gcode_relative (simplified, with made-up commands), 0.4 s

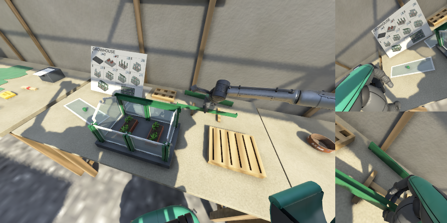R 541 -362 64, 0 0 -100, 85 -53 0, 19, tips 15 29 124, 24 62 126, 7 64 125, -10 42 57, -22 41 51. L 520 440 318, 0 0 -100, -94 34 0, 19, tips 15 -23 124, 15 -70 125, 7 -44 74, -10 -40 66, -21 -39 59. Base. Head -14 37. Camera 142 -22 492, 69 -20 -70, -25 -97 3

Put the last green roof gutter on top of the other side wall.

T1 G91 G1 X-17.1 Y62.8 Z61.9 A0.2 B0.4 C0.4 S4.4
T1 M100 (thumb) 1.1 -0.8 0.5
T1 M100 (ring) -0.4 1.2 -1.0
T2 G91 G1 X0.0 Y0.0 Z0.0 A0.0 B0.0 C0.0 S18.8
